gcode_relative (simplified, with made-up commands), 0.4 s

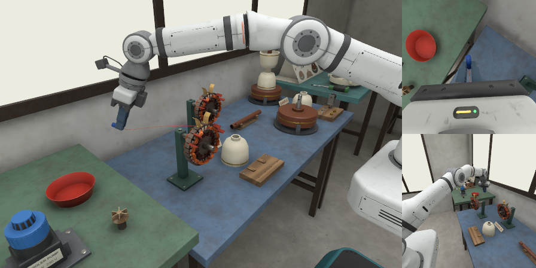R 654 576 958, 27 26 -93, 70 -72 0, 11. Base. Camera 2 820 1267, 68 -56 -47, -64 -77 -2

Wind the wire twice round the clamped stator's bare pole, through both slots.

G91 G1 X-66.8 Y28.7 Z58.1 A-0.9 B1.3 C4.7 S0.4
